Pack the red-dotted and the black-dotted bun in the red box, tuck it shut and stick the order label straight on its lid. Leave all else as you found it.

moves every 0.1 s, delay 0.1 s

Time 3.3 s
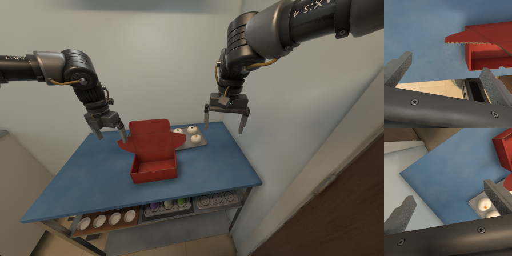C535 R528569344500600500402500517110e559484283 L415591356500600500598500483110e381509306

hold
R500498500 L500498500
R500492500e500492500 L500492500e500492500
R500484500e500483500 L500483500e500483500
R500476499e500476500 L501476499e500476500
R501471499e500474498 L501471499e501474499
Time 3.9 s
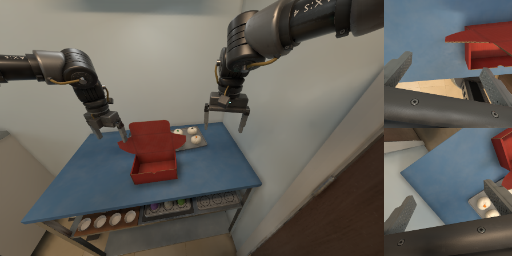C535 R528569344500600500402500517110e559484282 L415590356500600500598500483110e381509305

R501471499e500475498 L500472499e501475499
R501475500e500477499 L500475500e500476499
R500477500e500478500 L500477500e500478500
R500479501e500478500 L500478500e500478500
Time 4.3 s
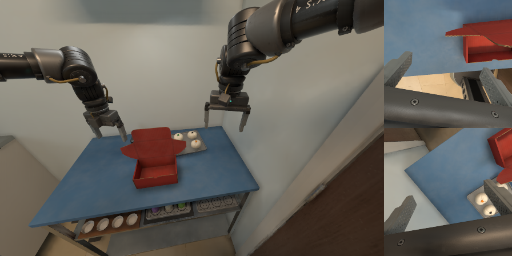C535 R528567344500600500402500517110e559483282 L415589356500600500598500483110e381509305

R500478500e500478500 L500477500e500478500
R500479499e500478500 L500479500e500479500
R500479499e500479501 L500480500e500479501
R500484500e501480503 L500484500e499481502
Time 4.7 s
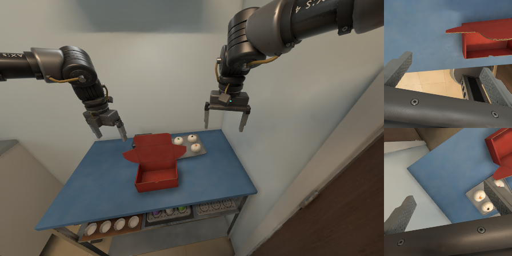C535 R528567344500600500402500517110e559483282 L415589356500600500598500483110e382509305

R500492500e501487503 Le499488501
hold
hold
hold
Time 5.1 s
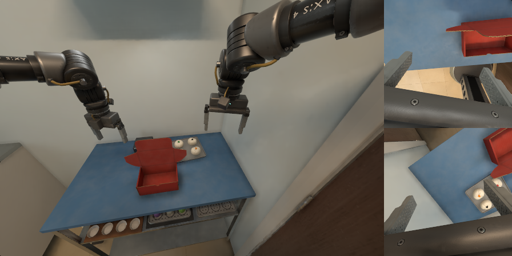C535 R528570344500600500402500517110e559484283 L415591356500600500598500483110e381510306

hold
hold
B500500502
B500500511
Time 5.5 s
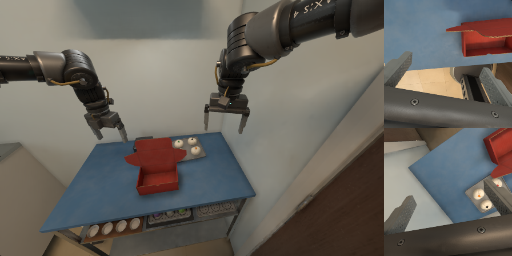C535 R528569344500600500402500517110e559484283 L415591356500600500598500483110e381509306

B500500524
R498499500 L498500499 B500500538
B500500550
L497500498 B500500560
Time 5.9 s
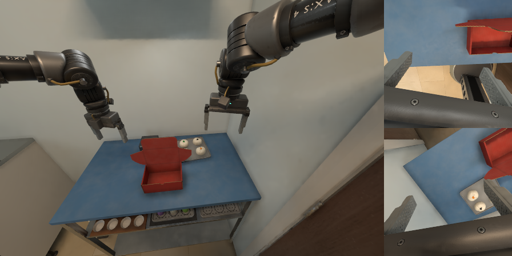C535 R528569344500600500402500517110e559484283 L414591356500600500598500483110e381509306

R498500500 B500500567
B500500573
R500500499 L500499499 B500500576
B500500576
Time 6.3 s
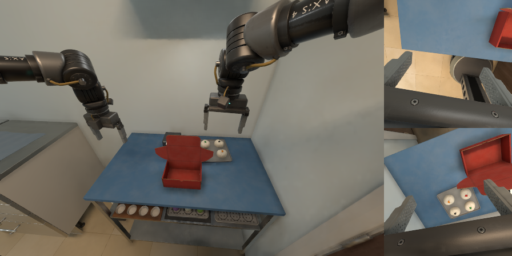C535 R528569344500600500402500517110e559484283 L414591356500600500598500483110e381509305

B500500575
B500500571
L501499500 B500500564
B500500555
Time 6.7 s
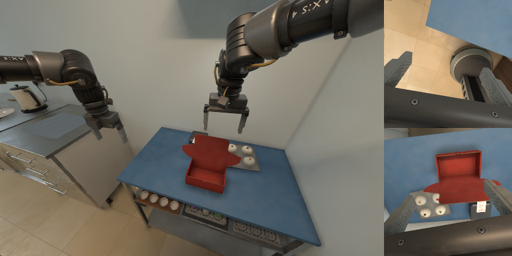C535 R528569344500600500402500517110e559484283 L414591356500600500598500483110e381510305

B500500543
R503500500 B500500531
L503499501 B500500518
B503500507
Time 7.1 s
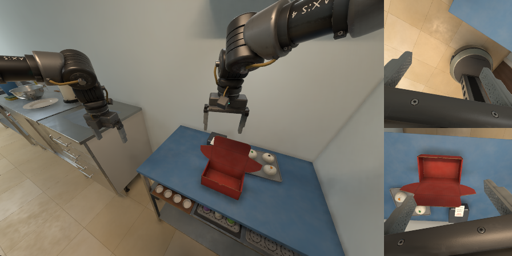C535 R528569344500600500402500517110e559484283 L414591356500600500598500483110e381510305

R503500500 L503500501 B514500500
B529500499
B543500499
B546500499
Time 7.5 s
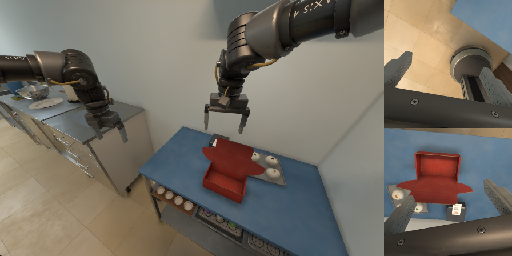C535 R528568345500600501402500517110e559484285 L415590357500600501598500483110e381510308

B542500499
B528500500
hold
hold
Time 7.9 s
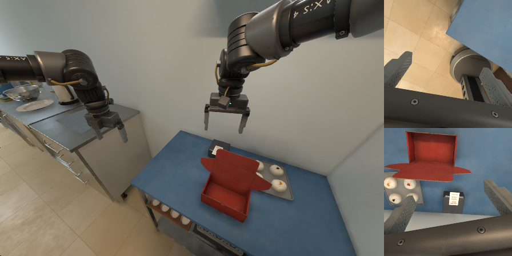C536 R528570343500600499402500517110e559484279 L414592356500600499598500483110e381509302

hold
hold
hold
hold
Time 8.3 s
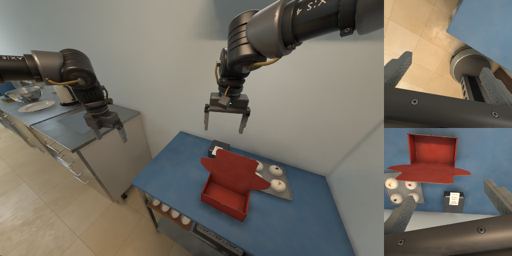C535 R528568344500600501402500517110e560484285 L415590357500600501598500483110e381510308

hold
R500500501
hold
hold
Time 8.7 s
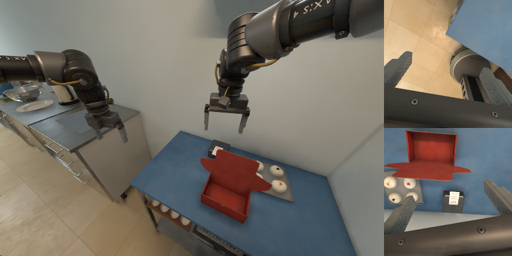C535 R528570344500600499402500517110e559484281 L415592356500600499598500483110e381509304

hold
R511502505500513500497 L511503503500516500495
R522502507500527499494 L521506504500532500489
R530500506500537499500 L529506501500544500500
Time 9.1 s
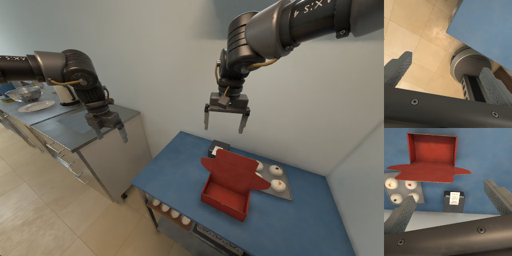C535 R529569344500600500403500522110e560484283 L416591357500600500597500477110e382509306

R533499503501540499496 L532504499500548500494e521492511
R534499503502542499500 L533504499500550500500e520497513
R533500505502542498497e522507506 L532505500500550500494e519501514
R533500507502543498500e525512510 L532507501500550500500e519501513
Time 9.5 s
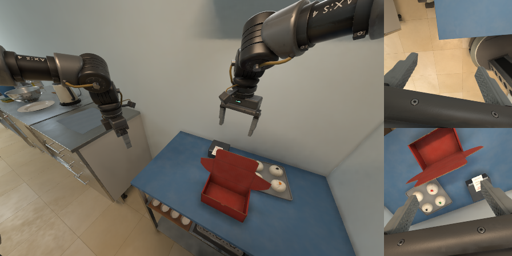C535 R541569346502600501427501569100e568485285 L427593357500600500565500424093e389508311

R533500507501543498496e528515513 L531507502500550500494e521498512
R534500505502542499500e526514510 L532506501500550500500e519503514
R534500504502542499497 L533505500500550499494
R533501504503542499500 L532505499500550499500
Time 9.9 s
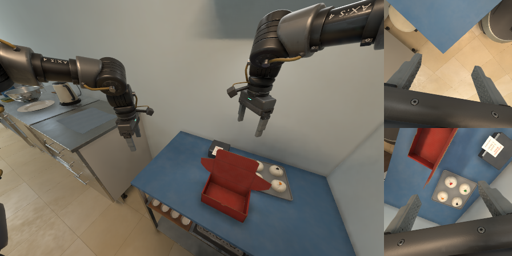C535 R554569348504600501478500598093e579490288 L440596357500600500501500400081e397508316

R531503505503542499500 L531505500500550500494
R528509505503542498500 L531506501500550500500
R527516505503543499497 L532506501500550500494e525502511
R523523504504543499500 L533506501500550500500
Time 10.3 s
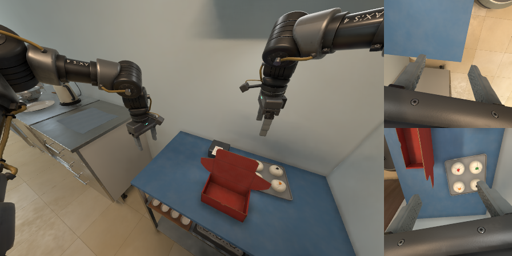C535 R567570350506600502535496594090e586494290 L452598357500600500438500422069e407508321

R520529503504542499500e520518508 L532506501500550500493
R516535502504542499500e518521510 L532506500500550499500e526501508
R514540502505542499500e519525511 L531506500500550499494e523506509
R511544502505542499500 L531506501500550499500
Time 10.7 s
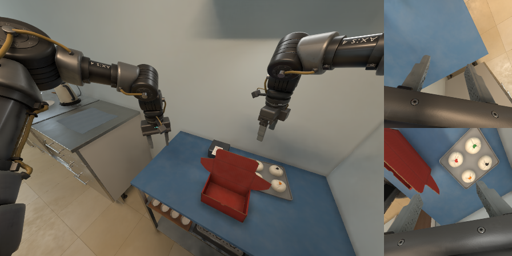C535 R575582352509600502581491558087e593502294 L465601357499600499402499479056e417508324

R510548502505542500500 L531506501500550500494
R510550502505543500500 L532506501501550500500
R511549501506542500500 L532506500501550500495
R510548501506542500500 L533506500500550499500
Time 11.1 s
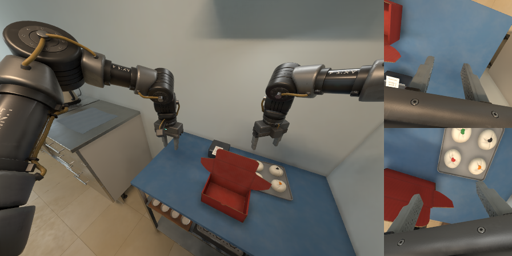C535 R580600352511599503599488504087e601515299 L478603357500600500411500546044e428509326

R510548501506542500500 L533507500500550500495e530505504
R509549502506543500500 L535509501500550500500
R510549502507542500500 L537511501500550500500
R510549502507542500500 L542515501500550500500
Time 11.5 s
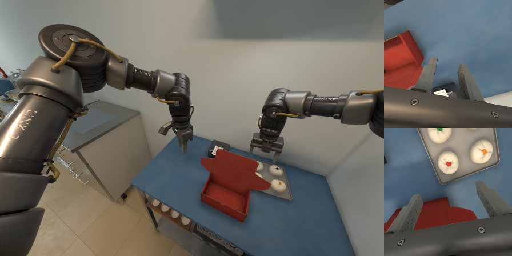C535 R584620353514599503585490448087e605530303 L491606358500600500460500592034e441511328

R511548501507541500500e503535506 L547518500500549500500e544517501
R510545501507539500500 L549522500500546499500e546522500
R508539501506534500500 L545521501500539499497e541525500
R504524501504522500500 L529515501500525500500e526519500
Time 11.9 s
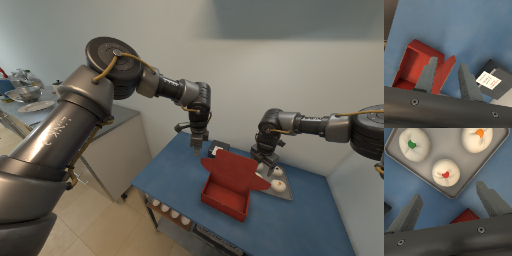C535 R587639354516599504544497410087e607544306 L508613358500600500525500597034e459516328

R501509500 Le510508500
hold
L497499499501500499500
L499499499
